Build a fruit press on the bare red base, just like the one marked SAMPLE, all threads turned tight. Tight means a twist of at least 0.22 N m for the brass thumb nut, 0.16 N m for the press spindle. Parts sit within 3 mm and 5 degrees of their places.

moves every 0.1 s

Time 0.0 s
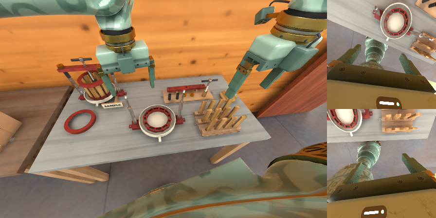C551 R559551306500600500594500533110e614481262 L479559315499600500594501533110e418504276

hold
B501502495
B505505481
B510510463
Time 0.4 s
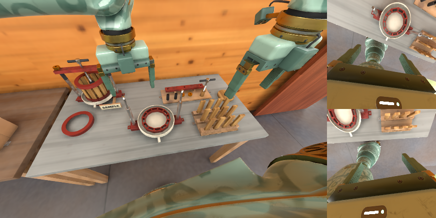C551 R559551306500600500594500533110e614482263 L479559316499600500594501533110e418504275

B513514449
B516516440
B517517437
B515516441
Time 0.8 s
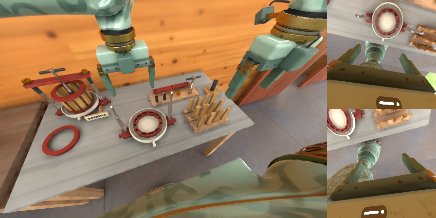C551 R559551306500600500594500533110e614481264 L479559315499600500594501533110e418503273

R500500500 B512513452
B508509468
hold
hold
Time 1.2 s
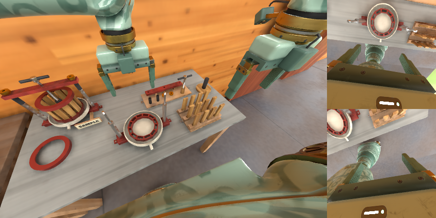C551 R559551306500600500594500533110e614481262 L479559316499600500594501533110e419504276

B500500500
hold
R502499501500501501500
R505499502501503502500
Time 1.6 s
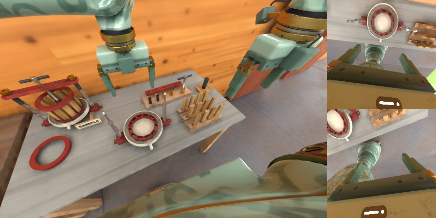C551 R560551306499600500595501532110e614482261 L479559316499600500594501533110e419504276

R509500503501505504500
R512500505501506506500e517517493
R514501506501507507500e521523493
R516503507501507508500e522527493
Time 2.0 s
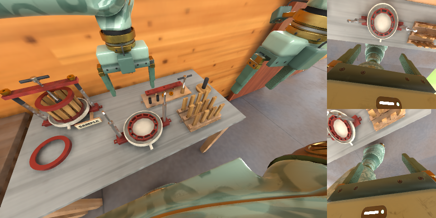C551 R564551309489599502597510523110e621489259 L479559316499600500594501533110e418504276

R516506507501508509500e522531493
R515509508500507510500e523537496
R512513508499506510500e522541501
R508516509498505510500e520544506
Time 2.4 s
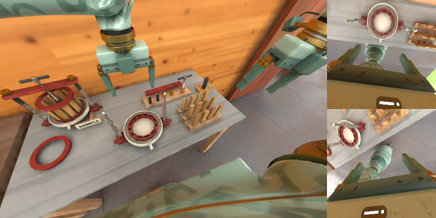C551 R570556312474597502596525514110e631504257 L479559316499600500594501533110e418504276

R502519510497503510500e517546512
R496522511497501509500e512546518
R490523512496499508500e507544525
R485522512496496506500e502540530
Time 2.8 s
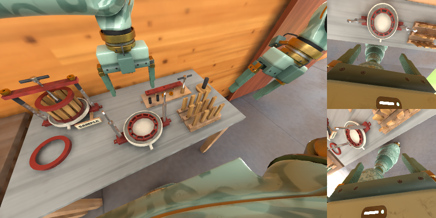C551 R567565318462592497592538512110e636523264 L479559316499600500594501533110e418504276

R480521512497494503500e497534535
R478520512498492500500e493526538
R476517512499491497500e488518540
R477514512500491495500e485512540
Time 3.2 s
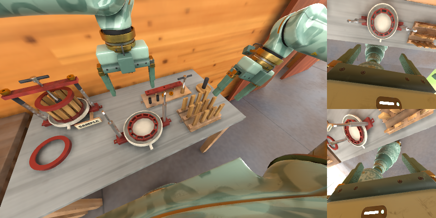C551 R558572323464593490590537522110e633535280 L479559315499600500594501533110e418503276

R479511512501491492500e483504538 Le500500499
R482508512503492490500e482496535
R485505513504492489500e481489533
R489504512504493488500e481485527 Le500499499
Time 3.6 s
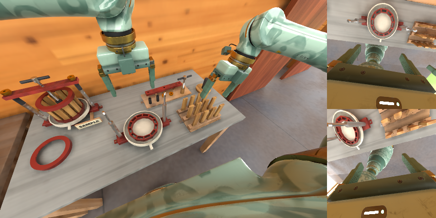C551 R551576329479597490591523534110e625535295 L479560316499600500594501533110e418504276

R494502512505495489500e483485522
R497499511505496489500e485484516 Le500499499
R499498510505497490500e487484513
R500498508505498492500e489486509
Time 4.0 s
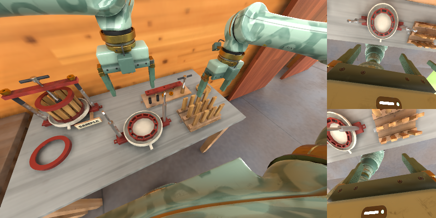C551 R549576333495600497591506540110e618528303 L479559316499600500594501533110e419503276

R501498506504498494500e493488505
R501498504502499496500
hold
hold
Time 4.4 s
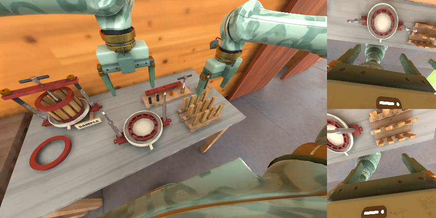C551 R550575335500600500591500541110e616524304 L479559316499600500594501533110e419503276

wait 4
R500499499
hold
hold
hold
R500508499 L492505497500502500500
R500519499501500500500 L483510495500504500500
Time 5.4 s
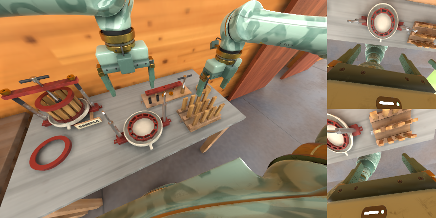C551 R550576335500600500591500541110e616525304 L478560315499600500595501532110e417503275

R500530500 L473516492500506500500
R501537500 L466520491500508500500e466522492
R501544500 L460525489500510500500e461526488
R501546500501500500460 L457526488500511500500e462525484
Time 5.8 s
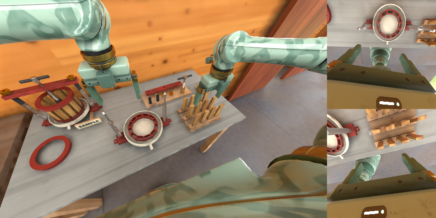C551 R550592335500600500591500541110e616530305 L464569312500600500598500521110e404512271

R501543499501500500460 L456526487500511501500e462525480
R501537499501500500460 L456527487499511501460
R500529499500500500470 L455527487499511501460
R500520500 L455527487500511500460
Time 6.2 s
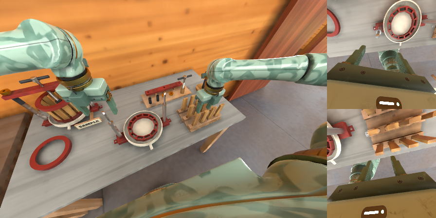C551 R550608335500600500591500541044e615536307 L446580306500600500600500505072e388523262

R500509500 L456527487500510500478
L456527487500510501500
R500500499 L456526487499511501500
L456527487499511500500
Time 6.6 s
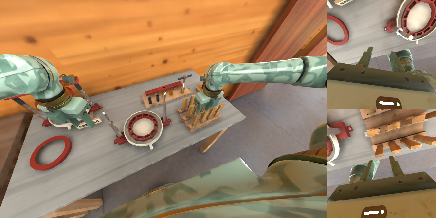C551 R550610335500600500591500541044e615537307 L427592301500600500599500488050e377534248

L456527487500511500500
L455527487500511501500
L455526487500511501500
L456526487500510500500
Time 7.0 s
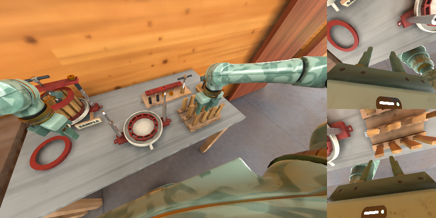C551 R550610335500600500591500541044e615537307 L411602296500600500597500474050e371542234

L456527486500511500500
L456527487500511501500
L456527487500511501500
L456526487500511500500
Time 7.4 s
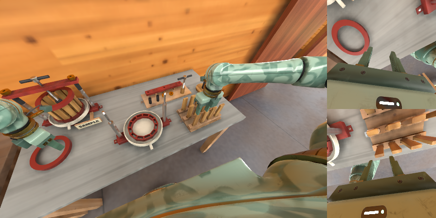C551 R550610335500600500591500541044e615537307 L390615290500600499590499457050e369546222

L456526487500511500500
L458526488501510501500
L466527490501508501500
L476528492500506501500
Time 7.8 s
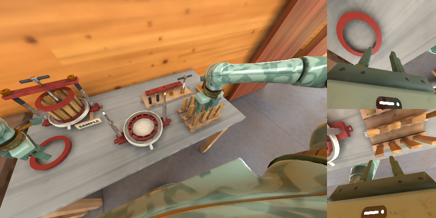C551 R550610335500600500591500541044e615537307 L373627285500600500583500445050e369549217

L487525496
L496519499
L500510499501501500500
hold
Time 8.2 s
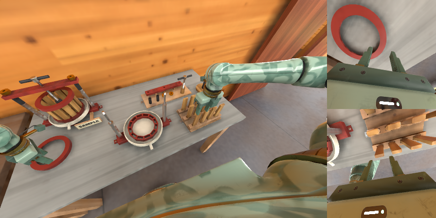C551 R550610335500600500591500541044e615537307 L369635284500600500582500442050e369552217

L500500500500500500500
hold
hold
R498506501501499500500
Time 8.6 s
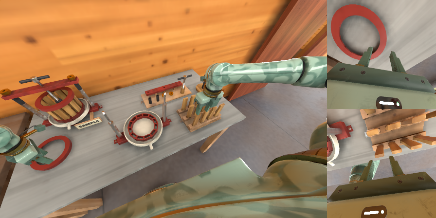C551 R550610335500600500591500541044e615537307 L369635284500600500582500442050e369552217

R496512503
R496518503501499499500
R497520502
R499518500
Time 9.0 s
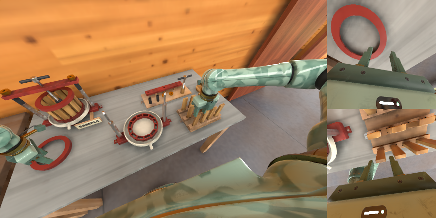C551 R548617336501600501591499542044e612539310 L369635284500600500582500442050e370552217

R500513499
R501507500
R500502500
hold
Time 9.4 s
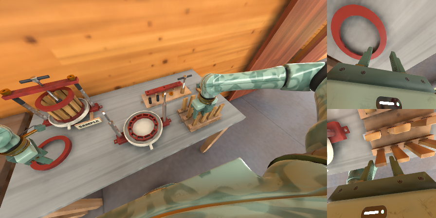C551 R548621336500600501591499542044e611541310 L369635285500600500582500442050e369552217

R500499499500500501460
R500499499500500501460
R500500500500500500470
R500500500
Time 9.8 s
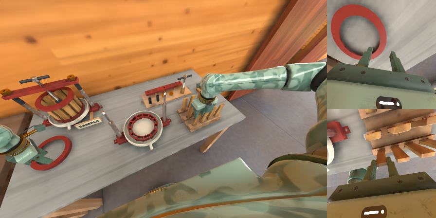C551 R548621336500600501591500542029e612541310 L369635285500600500582500442050e369552218

hold
hold
hold
hold
R501490500
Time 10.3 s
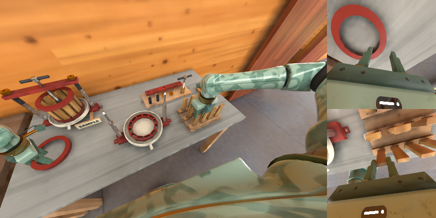C551 R548621336500600501591500542029e612541310 L369635285500600500582500442050e369552218

R500479500
R499470500
R497466499500498500500 L500499499
R489467498500493500500
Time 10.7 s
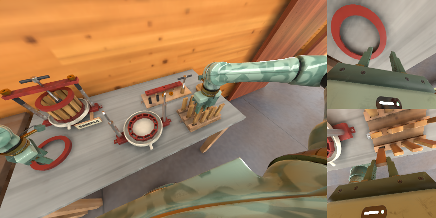C551 R547608336500600502590499544029e613537309 L369635284500600500582500442050e369552217

R478472497500487499500
R464480496500479499500
R455487495500473500500
R451490494500470500500
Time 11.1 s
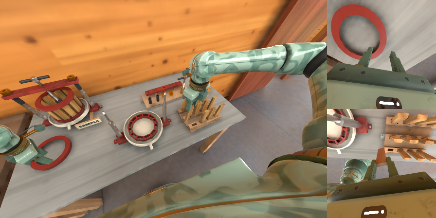C551 R532600334501600502571498571029e604533316 L369635284500600500582500442050e370552217

R451491493500469500500e458492524
R451491493500469500500
R453491494500469501500
R459492495500470501500
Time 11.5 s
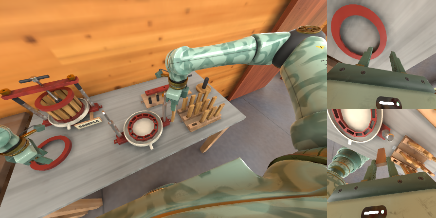C551 R512597331501600502532498595029e586530325 L369635284500600500582500442050e370552217

R463493496500470500500
R466494500501470500500
R468494504501470500500
R470495510500470500500
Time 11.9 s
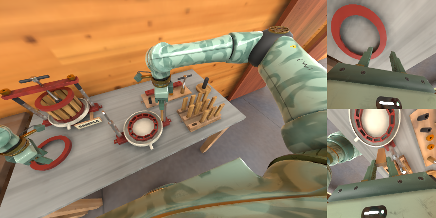C551 R498594331501600502488498599029e571532328 L369635284500600500582500442050e370552217

R473498514500471500500
R479510513500476501500
R486521509501483501500
R493524505501492501500
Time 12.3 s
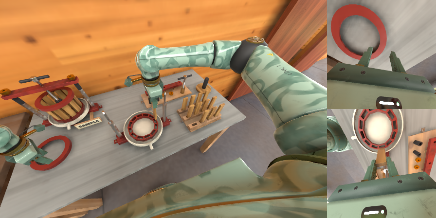C551 R489599336500600502458499591029e562538329 L369635284500600500582500442050e370552217

R499519502501498500500
R501511500
hold
hold
hold
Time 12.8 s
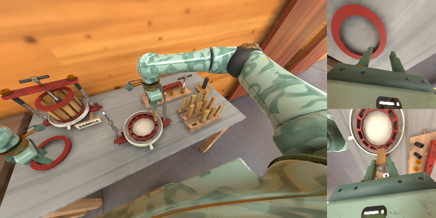C551 R489603336500600502457498590029e561541329 L369635284500600500582500442050e369552217

hold
hold
R501499500
hold
hold
R500500500
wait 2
R500504500
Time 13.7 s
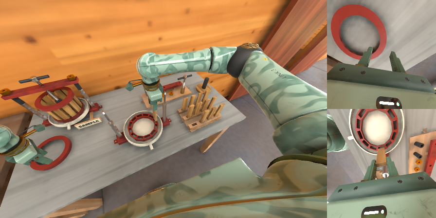C551 R489603337500600502457498590029e561541329 L369635284500600500582500442050e369552217

R500509499
R500511499
R500511500
R500511500
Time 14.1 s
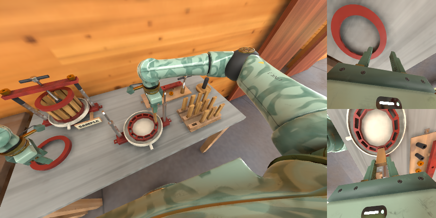C551 R489608337500600502457498590029e561544329 L369635284500600500582500442050e369552217

R500511499500500501500
R500511500
R501510500
R500506500
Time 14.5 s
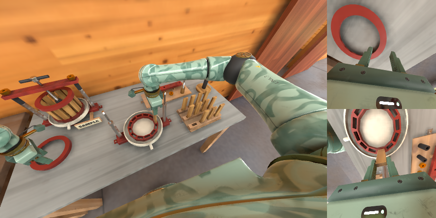C551 R489613337500600502457498590029e561547329 L369635284500600500582500442050e369552217

hold
hold
hold
R500500499500500500515
hold
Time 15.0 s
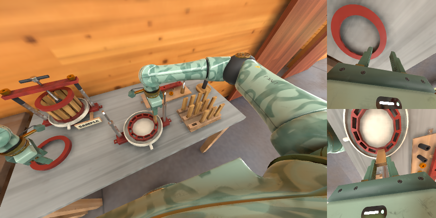C551 R489613337500600502457498590034e561548329 L369635284500600500582500442050e369552217

hold
hold
R501494500
R500485500
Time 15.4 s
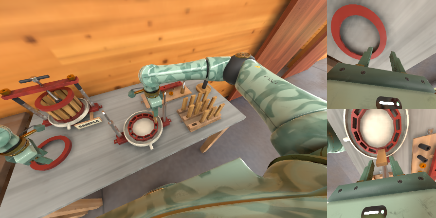C551 R489612336500600502457498590044e561547329 L369635284500600500582500442050e369552217

R501474500500499500500
R503465498500498500500
R510466491500492500500
R522476482500482500500
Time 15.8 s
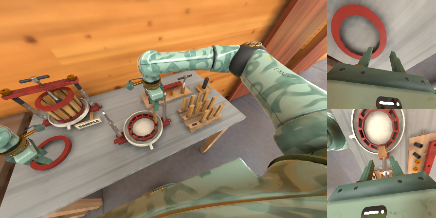C551 R491600335500600502453498588044e564539329 L369635284500600500582500442050e370552217

R532487479499474500500
R537495482499470499500
R537500493500469499500
R535501508500470499500
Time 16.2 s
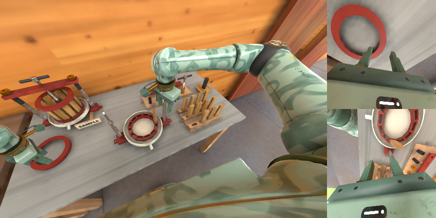C551 R505597329499600502421498562044e578540327 L369635284500600500582500442050e369552217

R535501520500470499500
R536501527500470499500
R536502529500470500500
R535505528500470500500
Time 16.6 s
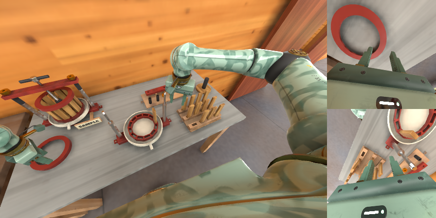C551 R519597340499600502403499522044e591544323 L369635284500600500582500442050e369552217

R535510524500470499500
R535517519501470499500
R533521514501472500500
R529522509501475500500
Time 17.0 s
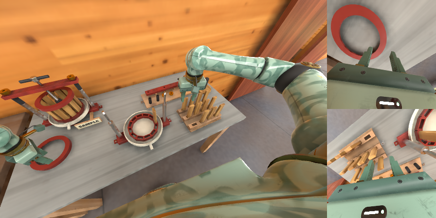C551 R533603349499600501402500480044e600549317 L369635284500600500582500442050e369552217

R523520506501480500500
R517515504501485499500
R511509502500491499500
R505504500500496500500
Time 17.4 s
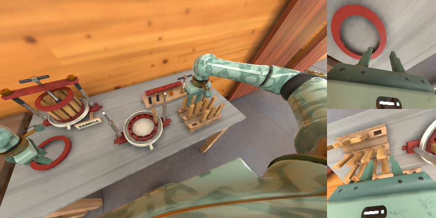C551 R541610351500600501409500458044e604553314 L369635284500600500582500442050e369552217

hold
hold
hold
hold
R499507500
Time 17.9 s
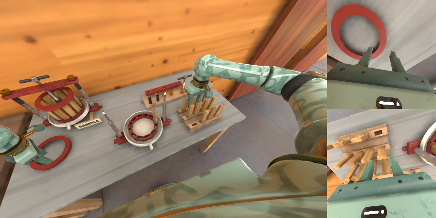C551 R541611351499600501410500457044e605553313 L369635284500600500582500442050e369552217

R499515500
R499522500
R499523500
R500521499
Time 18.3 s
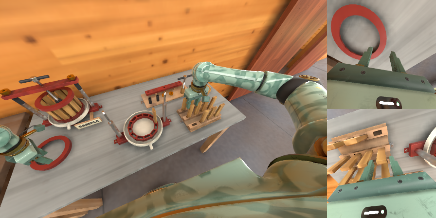C551 R540619351499600501410500457044e604557313 L369635284500600500582500442050e369552217

R500515499500500500500
R500508500
hold
hold
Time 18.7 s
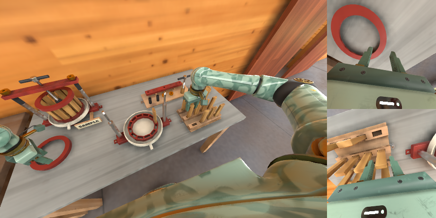C551 R540623351499600501410500457044e603559313 L369635284500600500582500442050e369552217

R500499499500500500460
R500499500500500500460
R500500500500500500471
hold
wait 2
